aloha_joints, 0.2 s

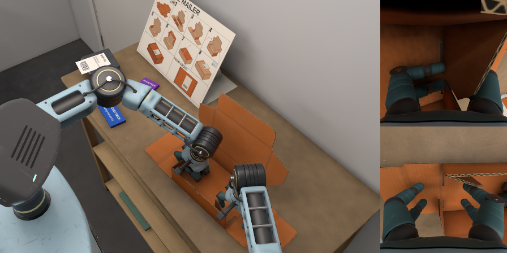R joints 81 44 -86 102 -96 83 141, 485 -146 46, 6 10 -99, -10 99 10, 69, tips 19 -43 129, 19 43 129, -19 43 129, -19 -43 130. L joints 95 8 -117 75 -85 86 161, 487 84 -7, -3 35 -94, -9 93 35, 0, tips 19 8 108, 19 -5 105, -19 -4 105, -19 9 109. Torso joints 676. Base. Camera 83 -454 1018, 39 50 -77, 79 -61 0
[1.660, 0.134, -2.037, 1.311, -1.477, 1.493, 2.810, 0.00, 0.019, 0.008, 0.108, 0.019, -0.005, 0.105, -0.019, -0.004, 0.105, -0.019, 0.009, 0.109, 1.411, 0.775, -1.495, 1.772, -1.680, 1.441, 2.464, 0.62, 0.019, -0.043, 0.129, 0.019, 0.043, 0.129, -0.019, 0.043, 0.129, -0.019, -0.043, 0.130, 0.676, 0.000, 0.000, 0.000]

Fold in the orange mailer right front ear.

[1.645, 0.123, -2.048, 1.296, -1.485, 1.485, 2.808, 0.00, 0.019, 0.004, 0.106, 0.019, -0.002, 0.105, -0.019, -0.002, 0.106, -0.019, 0.003, 0.105, 1.505, 0.719, -1.431, 1.590, -1.552, 1.589, 2.343, 0.59, 0.019, -0.040, 0.124, 0.019, 0.040, 0.121, -0.019, 0.039, 0.121, -0.019, -0.039, 0.122, 0.675, 0.000, 0.000, 0.000]
